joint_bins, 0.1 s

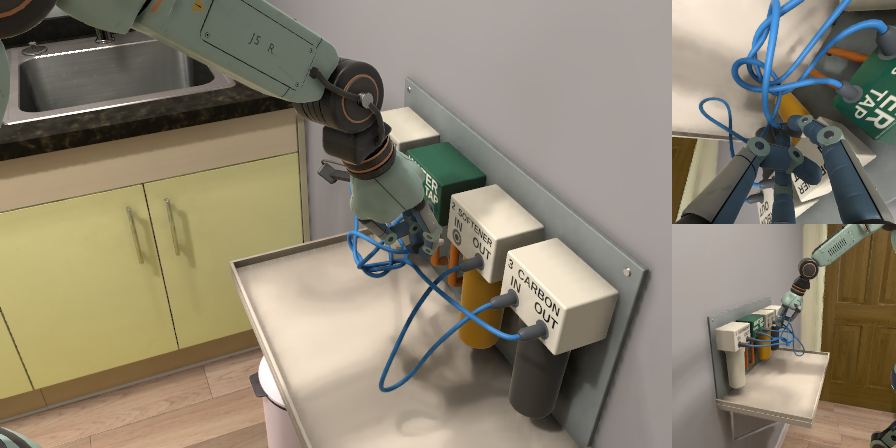R joints -17 15 106 -13 28 20, 535 145 1050, 41 5 -91, 90 11 41, 21, tips 0 29 102, 13 6 150, -12 5 149. Torso joints 285. Camera 270 -487 1564, 20 79 -58, 97 -26 -2

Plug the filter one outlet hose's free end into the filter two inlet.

130 132 119 138 137 112 11 128 128 128 128 128 128 128 128 128 128
